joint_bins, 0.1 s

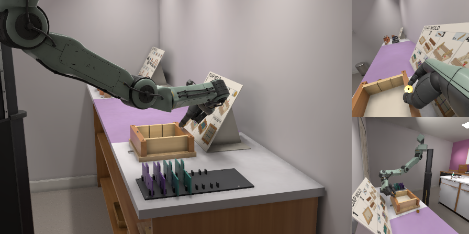R joints -66 53 37 53 -79 -25, 175 720 110, -66 -12 -74, -17 98 0, 11, tips 20 34 148, 21 76 150, 8 53 80, -14 50 71. Torso joints 686. Base. Camera 984 -833 559, -46 85 -24, 88 48 -1

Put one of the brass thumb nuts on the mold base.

128 128 128 128 128 128 0 128 128 128 128 128 128 128 128 128 128 128 128 128 128 128 128
